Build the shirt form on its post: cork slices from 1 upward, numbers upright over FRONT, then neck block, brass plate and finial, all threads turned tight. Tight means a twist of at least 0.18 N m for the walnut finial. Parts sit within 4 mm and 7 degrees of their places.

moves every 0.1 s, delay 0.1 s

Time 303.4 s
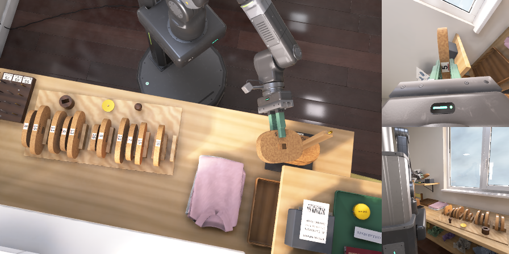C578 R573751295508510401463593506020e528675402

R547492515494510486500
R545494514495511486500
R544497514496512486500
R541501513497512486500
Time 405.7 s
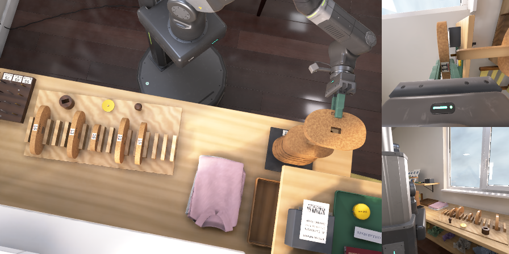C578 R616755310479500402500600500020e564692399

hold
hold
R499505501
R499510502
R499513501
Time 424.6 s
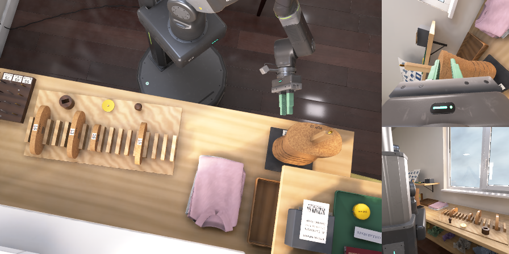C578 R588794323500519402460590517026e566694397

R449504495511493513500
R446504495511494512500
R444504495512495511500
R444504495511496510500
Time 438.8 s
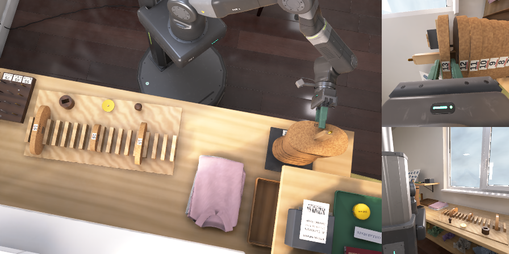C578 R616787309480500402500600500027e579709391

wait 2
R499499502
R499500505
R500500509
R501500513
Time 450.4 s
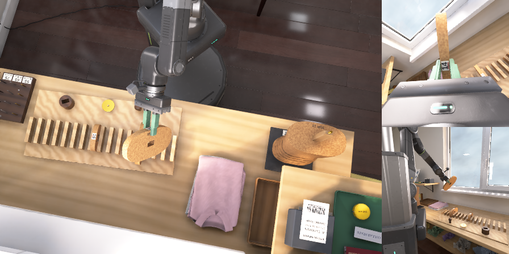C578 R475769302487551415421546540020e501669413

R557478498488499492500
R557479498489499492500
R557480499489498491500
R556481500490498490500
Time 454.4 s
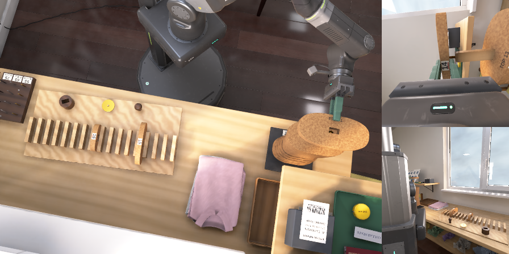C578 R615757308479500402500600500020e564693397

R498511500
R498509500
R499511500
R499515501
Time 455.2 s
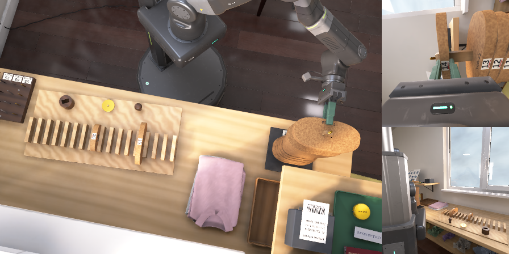C578 R615772308479500402500600500020e572701394

R499519501
R499512500500499500510
R499505500500499500506
R498501500500500500500
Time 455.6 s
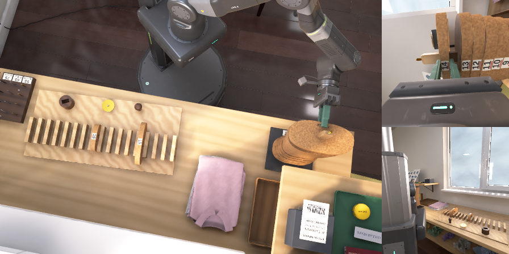C578 R616781308480500402500600500020e576706392

hold
hold
hold
hold
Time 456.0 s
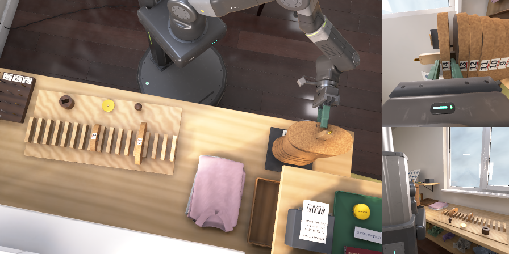C578 R615782308480500402500600500027e577706392

hold
R499499502
R500500505
R501500509
R501500513
R501500518500499501500
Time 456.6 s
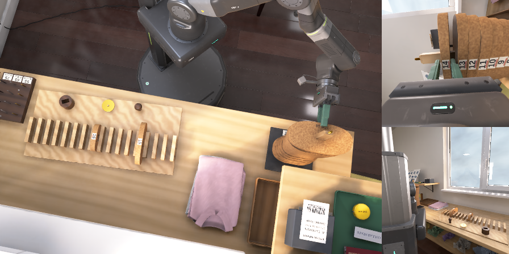C578 R616782310480500402500600500026e577706393

R501501522501498502500
R498502522502495505500
R493503518504491508500
R488504513505488511500
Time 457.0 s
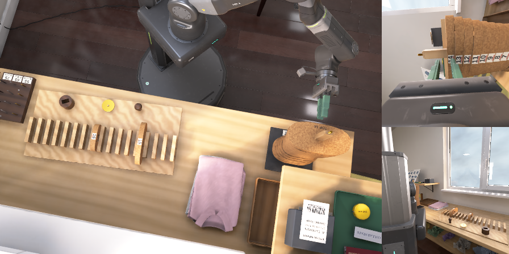C578 R617783318484501401496600501026e577704398

R484504510505487513500
R480506508506488513500
R477507507507488513500
R473507505507488514500
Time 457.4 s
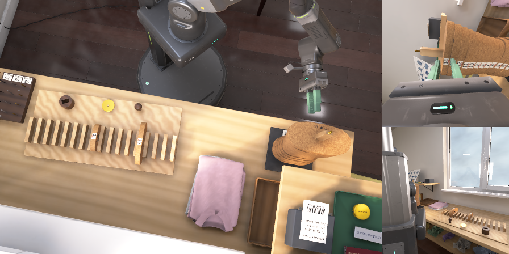C578 R611785323501507400477597507026e571697401

R470508504507489514500
R466509502508489513500
R462509500509490514500
R457510499509490514500
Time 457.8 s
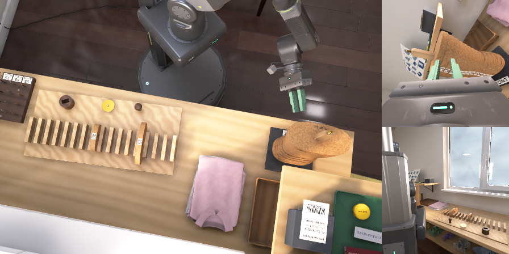C578 R598789325516520403456589511026e561689401

R454511498509491514500
R450512497510492513500
R447512496511493513500
R444512495511494512500
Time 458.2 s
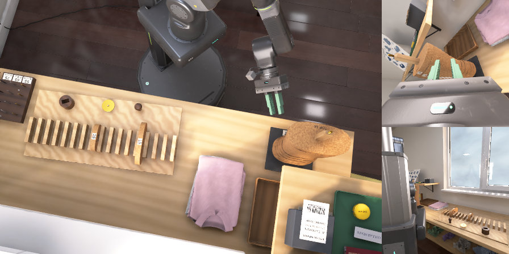C578 R579794324523537410437576515026e547682398

R444512494511496511500
R444513493511497511500
R445513492511498510500
R444512492511499509500
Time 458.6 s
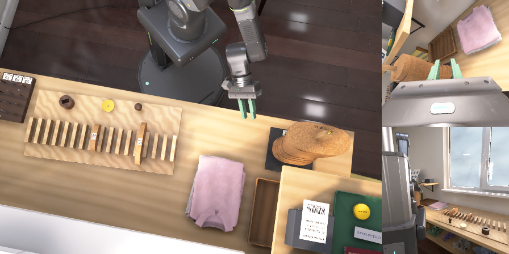C578 R555800321522555420423561521026e532678395

R444512492511499508500
R444513492511499508500
R445514492511500507500
R445514492511500507500
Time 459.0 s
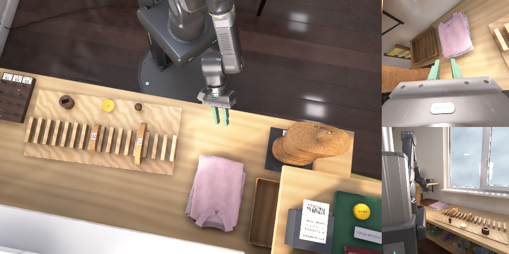C578 R531805317516570431416546528026e520676391

R445515492511499507500
R444516492511498507500
R444517493512498506500
R445518493512497506500
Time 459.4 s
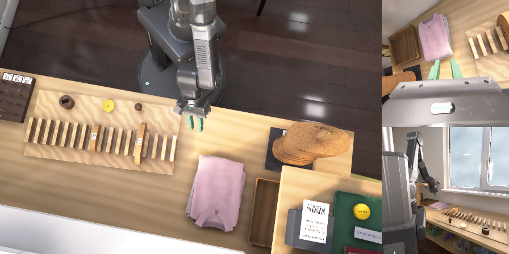C578 R507811314510582444411533532026e510678384

R445519494513496506500
R446519494514495506500
R447520495514494506500
R449521496514493506500
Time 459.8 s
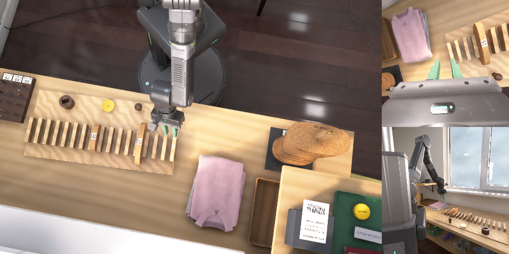C578 R484819311506592462407519531026e499683373

R451522496515492505500
R456523498516490505500
R462523499516490505500
R472524500513492503500
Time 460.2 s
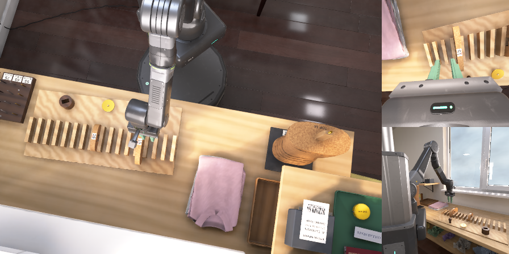C578 R462829309503599484403506522026e487693360

R480524501510494502500
R490520501506497501500
R497515501
R500508501
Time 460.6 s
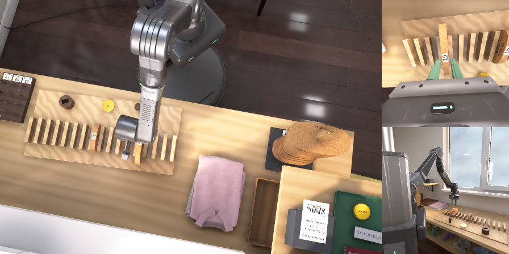C578 R453839309501600500401501513026e481703351

hold
hold
hold
hold
R502500501
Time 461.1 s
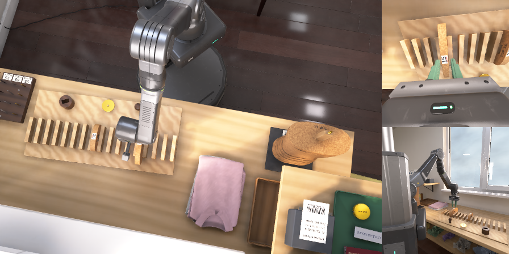C578 R453841309501600500401500514026e481704349

R503500501
hold
R501499501
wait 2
R500503502
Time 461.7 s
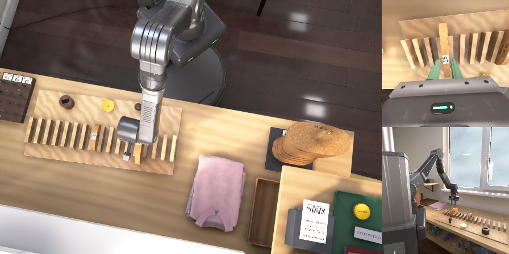C578 R453841309501600500401500514026e481704349

R500508502
R500514502
R500517501
R500515501
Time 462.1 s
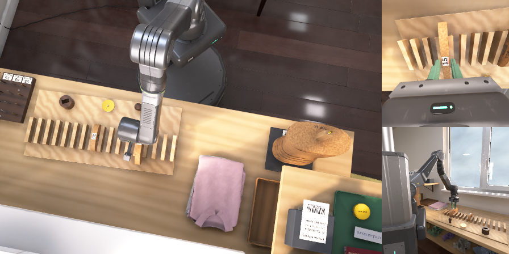C578 R453847309501600500401501514026e480708346

R500512501
hold
R501501501
hold
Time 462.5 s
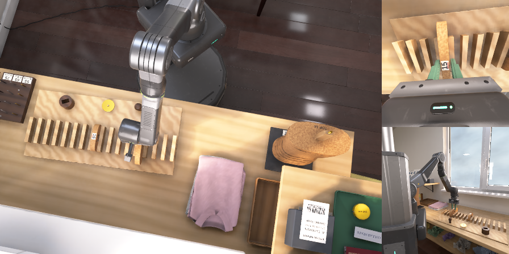C578 R453850309501600500401501514026e480710344

R500500501500500501474
hold
R501499501500500500500
hold
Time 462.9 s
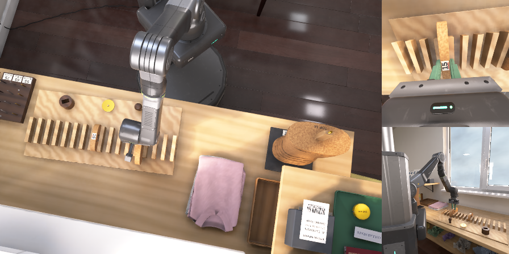C578 R453850309500600500401500514020e480710344

hold
R500499501
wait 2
R500493501
R500485501
R501473501
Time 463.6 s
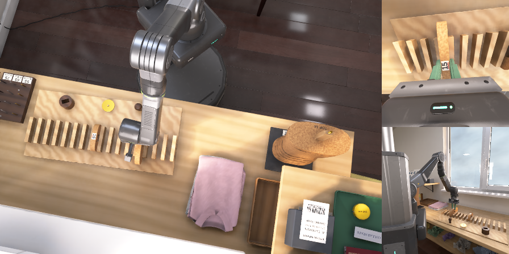C578 R453849309500600500401500514020e480709345

R505462501498500500500
R516459500494501499500
R527461500489503498500
R534464500486505498500
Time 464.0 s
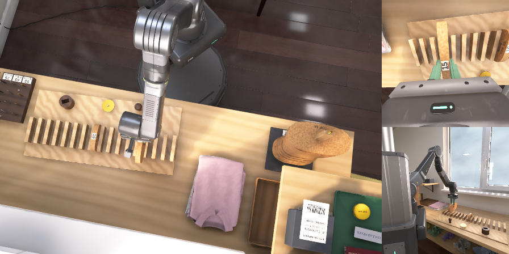C578 R458833309501600494401502515020e484699354

R537465501484507497500
R539466501483507496500
R540465502483506496500
R542464502483506495500
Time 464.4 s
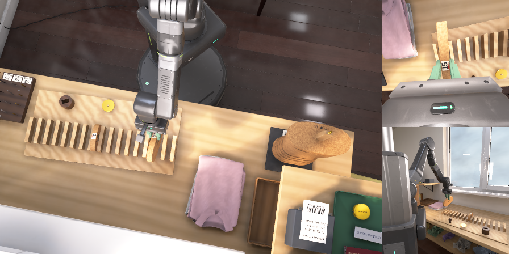C578 R474819309503595470403510523020e493686369

R542463502482505495500
R542463503482504494500
R543463503483504494500
R544463503483504493500
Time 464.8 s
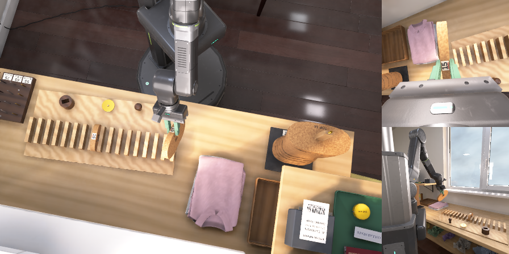C578 R492803310507584446407524526020e502676387

R546463503483503492500
R546463503483502491500
R547463503484502491500
R548463503484501490500
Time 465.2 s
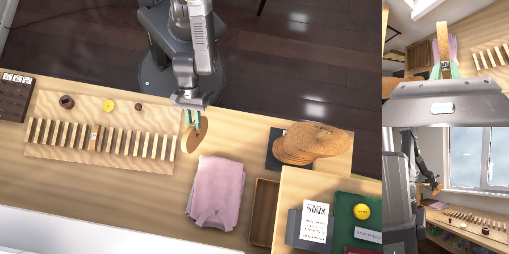C578 R511788311512566426412541522020e507671404

R548463503485501489500
R548464503486501488500
R548465502486501488500
R549466502487501487500
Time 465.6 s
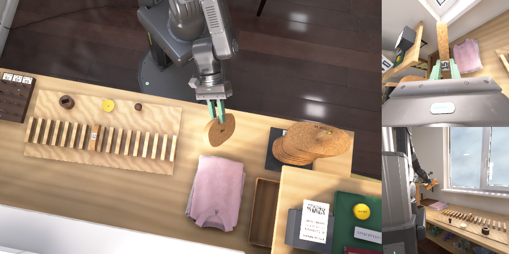C578 R533771312520543412422561512020e508669417

R550467502489501486500
R549469501490502486500
R549470500490503485500
R550473500491504485500
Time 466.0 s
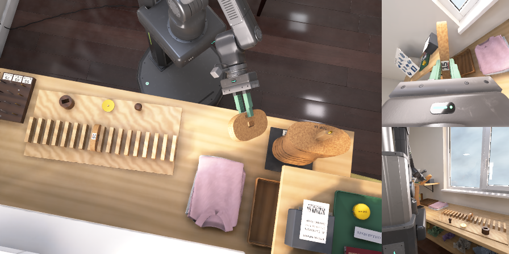C578 R552759313523527407435575505020e509669418

R550474499492504485500
R550477498493505485500
R549479498493507484500
R548482497494508484500
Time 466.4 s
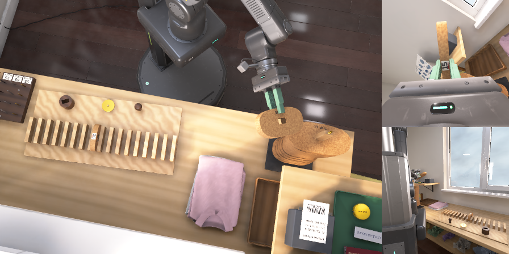C578 R573748312520511403454589501020e517670414

R546485496495509485500
R544489495496510485500
R542493495496510485500
R540497494497511485500
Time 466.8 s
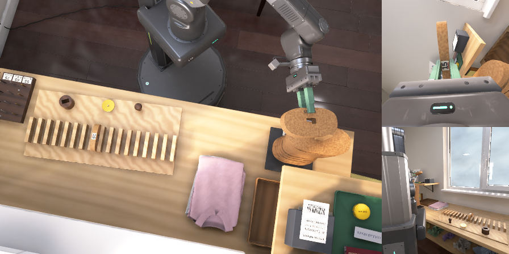C578 R593743311506501400476597500020e533674408

R537501493498512486500
R533507493498513487500
R529513494498512488500
R522519496500509492500
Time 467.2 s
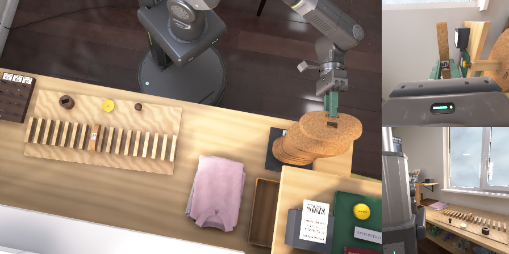C578 R609745307487499401496600499020e551683402

R514522497501506497500
R506518499
R501513499500500501500
R499506500
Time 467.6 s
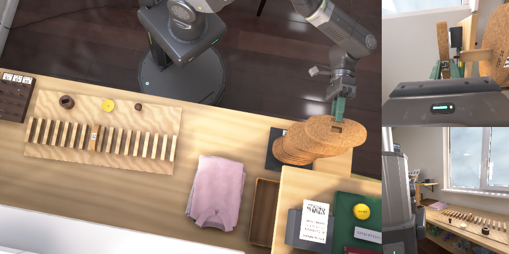C578 R616754306480500402501600500020e563692397

hold
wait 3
R498499500
R496499500
hold
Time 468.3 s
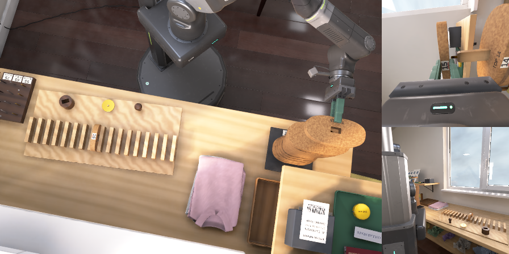C578 R615755306480500402500600500020e564692397

hold
hold
R499504501
R498509501
R498513501
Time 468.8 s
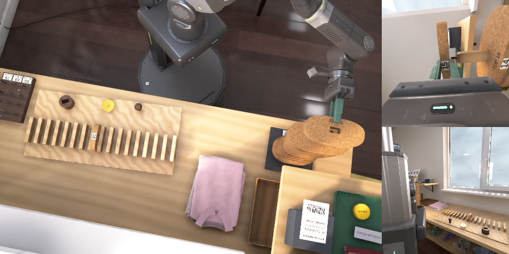C578 R615755306480500402500600500020e564693397

R498513500
R499511500
R499510500
R498514501
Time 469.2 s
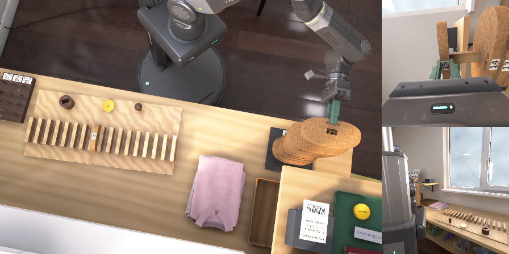C578 R615761306480500402500600500020e566695395

R498519501
R499524500
R499527500
R499522500
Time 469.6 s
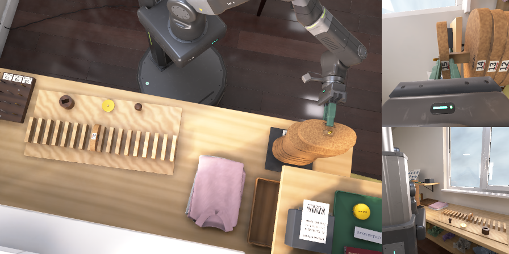C578 R615769306480500402500600500020e570699394

R498514501500500500510
R498505501500500500506
hold
R499499500
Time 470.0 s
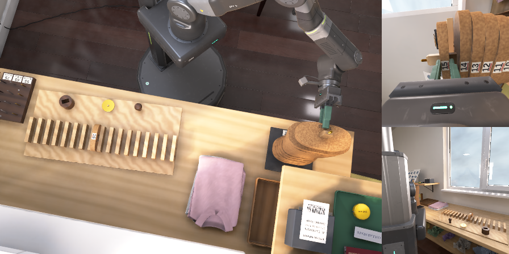C578 R615777306480500402500600500020e574703392

hold
hold
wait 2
R499500502
R499501504
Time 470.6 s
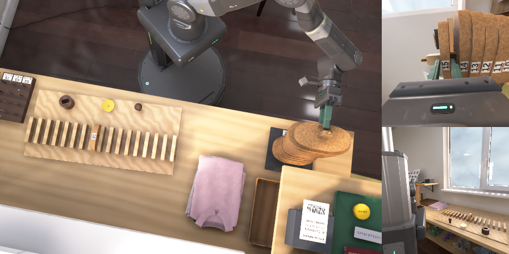C578 R615777306480500402500600500026e574703392

R500501509
R501500513
R501500519500499500500
R500501523501498502500
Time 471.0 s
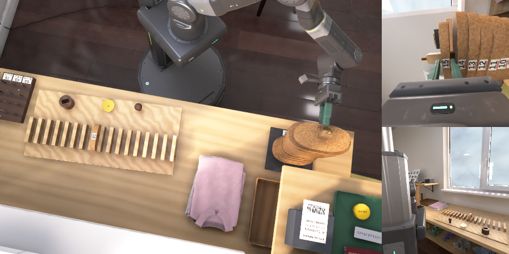C578 R615777310480500402500600500026e574703394

R495502521503495506500
R489504516504491510500
R483505512505489512500
R479506509506488514500
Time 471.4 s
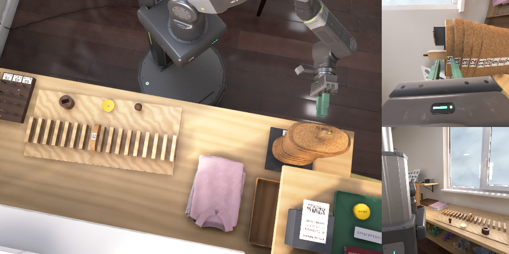C578 R614778318488502401491600503026e572699399

R475506507506489515500
R472507506507489514500
R468508504507490514500
R464509503507490515500
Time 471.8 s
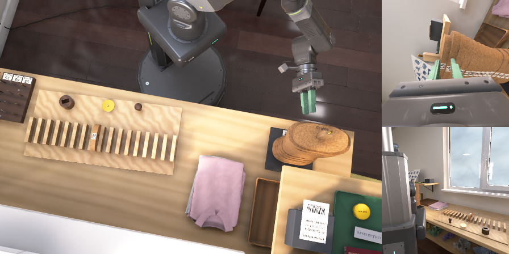C578 R604782322504510401469595509026e564691401

R460510502508491515500
R456510502509491514500
R451511501509492514500
R447512500510493515500
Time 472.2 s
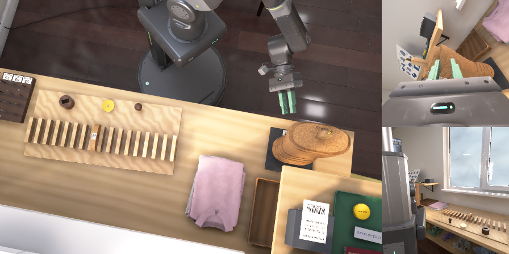C578 R588786322515524404447584513026e552684400

R446513498510494514500
R445513498510495512500
R444513498510497511500
R443512497510498511500
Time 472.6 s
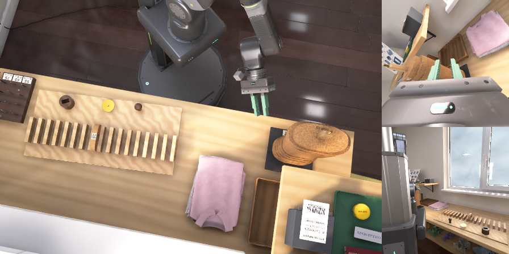C578 R565792322517541410430569518026e538678399

R443512497510499510500
R443512497510500509500
R444513497510501508500
R444512496509501507500
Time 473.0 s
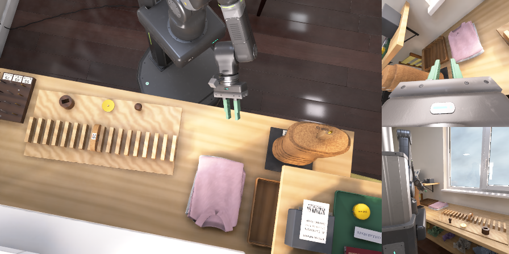C578 R540797320512556418420554525026e525675397

R444513496509502507500
R443513496510503506500
R444513496510502506500
R444513497510502505500
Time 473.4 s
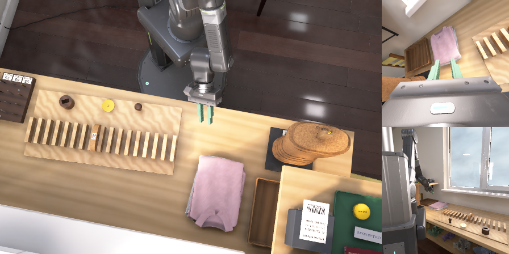C578 R513803318504570428415541535026e512675392

R444514497510502505500
R444514496509502504500
R444514496509501504500
R444515497510500503500
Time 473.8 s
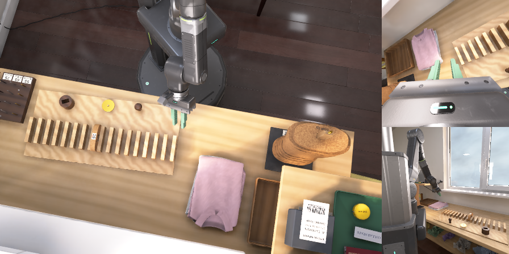C578 R492808317499578438414531541026e504676388

R444516497510499503500
R444516498510499503500
R445516499510498503500
R445516499510496503500
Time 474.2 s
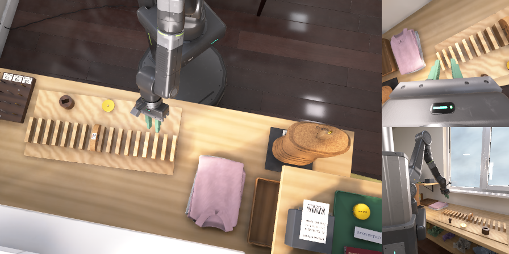C578 R468815315496587450412521543026e492680379

R446516498510495502500
R447516499511495502500
R448517500511494502500
R448518500511492502500
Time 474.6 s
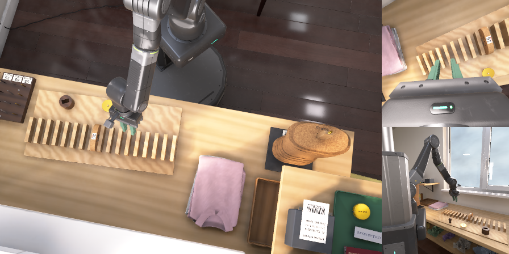C578 R444822314497593464409512539026e478687371

R448519500512491502500
R450520501512490502500
R453522502513489502500
R456524503514489501500
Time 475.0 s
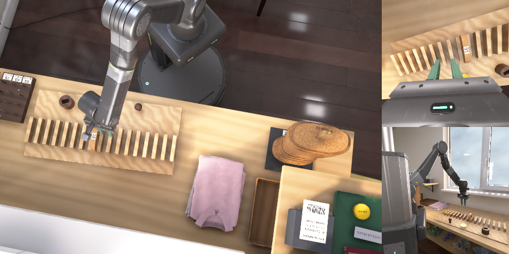C578 R419832314499599483403503526026e460702361

R465525503512491500500
R475525503509493500500
R488520502
R497515501502499501500
